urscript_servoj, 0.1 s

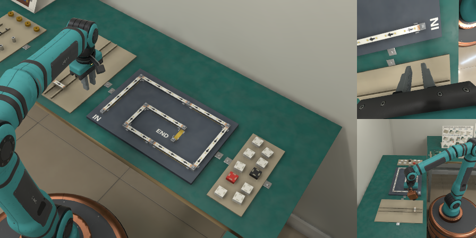R joints -8 -14 123 -1 72 -69, 491 56 65, 0 -1 -100, -97 23 0, 23. Camera -392 -541 1179, 60 18 -78, 36 -93 7
servoj([-0.1356, -0.2465, 2.1412, -0.0124, 1.2504, -1.1977])
rq_move(202)

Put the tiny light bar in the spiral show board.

servoj([-0.2898, -0.2246, 2.1383, -0.0033, 1.2301, -1.0550])
